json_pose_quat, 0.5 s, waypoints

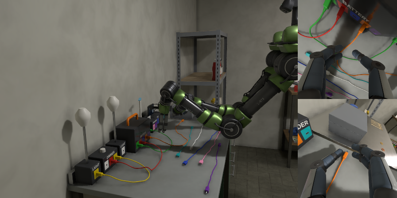R 685 -187 71, 12 -89 -45, -86 -31 39, 20, tips 0 -19 145, 12 18 146, -12 18 147. L 685 246 96, 15 8 -99, 46 -89 0, 23, tips 0 21 146, 12 -19 147, -12 -19 147. Base. Camera 262 1466 526, 36 -91 -20, -93 -36 -4
{"right": {"position": [0.685, -0.187, 0.071], "rotation": [0.427, 0.750, -0.402, 0.306], "gripper": 0.020, "thumb": [0.000, -0.019, 0.145], "index": [0.012, 0.018, 0.146], "middle": [-0.012, 0.018, 0.147]}, "left": {"position": [0.685, 0.246, 0.096], "rotation": [0.021, -0.968, -0.238, -0.080], "gripper": 0.023, "thumb": [0.000, 0.021, 0.146], "index": [0.012, -0.019, 0.147], "middle": [-0.012, -0.019, 0.147]}, "base": [0.000, 0.000, 0.000]}

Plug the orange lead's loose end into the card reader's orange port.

{"right": {"position": [0.682, -0.205, 0.057], "rotation": [0.440, 0.704, -0.488, 0.269], "middle": [-0.012, 0.018, 0.146]}, "left": {"index": [0.012, -0.020, 0.147]}}
